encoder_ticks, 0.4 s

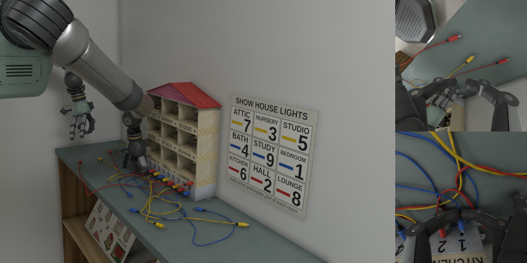R joints 52 -15 -71 39 -62 -48 35, 532 140 8, 15 2 -99, 4 100 3, 1, tips 0 -12 129, 23 90 138, 0 7 131, -23 94 136. L joints 87 81 -114 114 -51 -5 -21, 427 386 130, 17 -20 -97, 76 66 -1, 12, tips 0 16 129, 23 -102 129, 0 -14 131, -23 -103 129. Torso joints 874. Base. Camera -169 -1054 542, 62 74 -25, 77 -63 4
2640,1879,1240,2491,1341,1507,2449,1,0,-12,129,23,90,138,0,7,131,-23,94,136,3042,2969,747,3341,1469,1986,1814,12,0,16,129,23,-102,129,0,-14,131,-23,-103,129,874,0,0,2048

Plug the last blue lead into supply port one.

2643,1882,1248,2509,1320,1496,2467,1,0,-10,128,23,89,139,0,4,129,-23,95,135,3042,2969,747,3341,1469,1986,1814,12,0,15,129,23,-103,129,0,-14,131,-23,-102,129,874,0,0,2048
